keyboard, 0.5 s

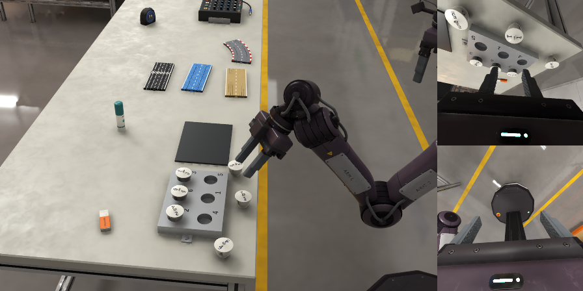R 572 540 1078, 0 100 0, 77 0 64, 110. L 81 665 822, -54 83 -14, 30 4 -95, 44. Camera 797, 2 60 80, 100 -3 0

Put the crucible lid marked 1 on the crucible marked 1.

L> a1 r21 j3
